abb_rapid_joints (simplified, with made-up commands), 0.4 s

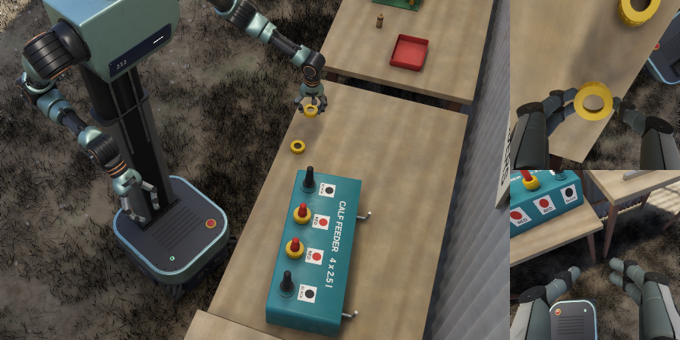R joints -45 0 132 -1 -47 91, 331 -239 231, 64 -1 -77, -1 -100 0, 42, tips 0 -31 146, 12 29 147, -12 29 147. L joints -4 37 64 41 -66 27, 345 534 64, 0 0 -100, -72 -70 -1, 46, tips 0 31 145, 12 -32 146, -12 -33 146. Torso joints 917. Base. Camera 1213 -642 1685, -42 41 -81, 73 68 -3
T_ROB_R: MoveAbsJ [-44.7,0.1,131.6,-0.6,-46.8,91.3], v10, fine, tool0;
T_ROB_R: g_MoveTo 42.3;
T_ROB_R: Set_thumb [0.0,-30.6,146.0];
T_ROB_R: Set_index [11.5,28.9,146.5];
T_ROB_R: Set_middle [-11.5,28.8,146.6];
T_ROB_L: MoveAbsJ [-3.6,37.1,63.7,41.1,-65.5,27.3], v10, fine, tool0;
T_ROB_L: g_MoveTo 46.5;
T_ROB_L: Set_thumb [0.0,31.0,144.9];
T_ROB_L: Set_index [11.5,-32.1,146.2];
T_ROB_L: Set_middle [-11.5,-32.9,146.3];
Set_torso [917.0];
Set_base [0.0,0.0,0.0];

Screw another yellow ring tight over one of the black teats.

T_ROB_R: MoveAbsJ [-44.7,0.1,131.6,-0.6,-46.8,91.2], v10, fine, tool0;
T_ROB_R: Set_thumb [0.0,-30.7,146.0];
T_ROB_R: Set_index [11.5,28.6,146.4];
T_ROB_R: Set_middle [-11.5,29.3,146.5];
T_ROB_L: MoveAbsJ [-2.0,35.0,78.7,35.6,-78.6,59.6], v300, fine, tool0;
T_ROB_L: g_MoveTo 31.5;
T_ROB_L: Set_thumb [0.0,6.0,136.7];
T_ROB_L: Set_index [11.5,-11.4,141.2];
T_ROB_L: Set_middle [-11.5,-11.2,141.3];
